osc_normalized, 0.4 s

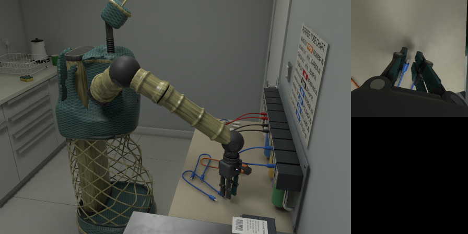R 735 -606 874, 0 -1 -100, -63 -77 0, 22. Base. Camera 682 -1682 1688, -14 90 -41, 99 16 0

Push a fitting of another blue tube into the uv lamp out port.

[-0.240, 0.200, 0.154, 0.010, 0.005, -0.013, 0.21, 0.000, 0.000, 0.000]
